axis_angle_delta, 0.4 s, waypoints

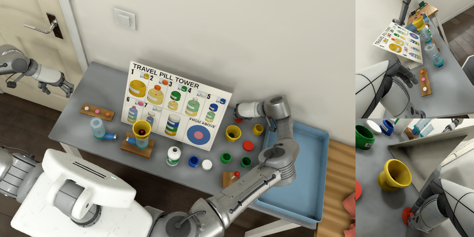R 729 -327 859, 25 7 -97, -25 97 0, 1, tips 16 37 135, 17 60 136, 7 48 70, -11 45 62. L 446 409 997, 0 0 -100, -38 92 0, 62, tips 12 -11 134, 26 -89 135, 7 -90 135, -11 -43 71. Camera -1 -180 2070, 45 8 -89, 36 -93 9

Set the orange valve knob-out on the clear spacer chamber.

right position: -0.1 -0.1 1.2; rotation: -0.42 -0.90 0.12 0.1; gripper: 0.0; thumb: 0.1 0.9 -0.2; index: 0.1 -0.7 -0.3; middle: 0.0 0.0 0.0; ring: 0.0 0.0 0.0
left position: 0.1 0.0 0.0; gripper: 6.2; thumb: 0.0 -0.1 0.0; index: 0.0 0.0 0.0; middle: 0.0 0.1 0.0
